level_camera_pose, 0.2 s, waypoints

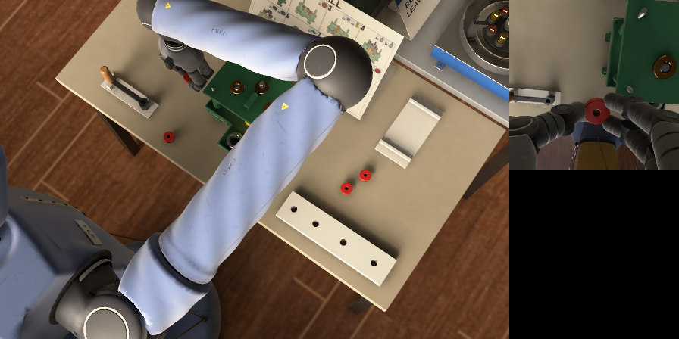R -238 1492 677, -1 100 0, 82 1 -57, 20, tips 0 -21 176, 15 21 178, -15 22 177. Base. Camera 2509, -5 96 28, 100 5 0
R440873419499600500582501443020t500500500i500500500m500500500 B500500500

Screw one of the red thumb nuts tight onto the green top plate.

R449870423499600500596501472005t500518493i500485495m500486495
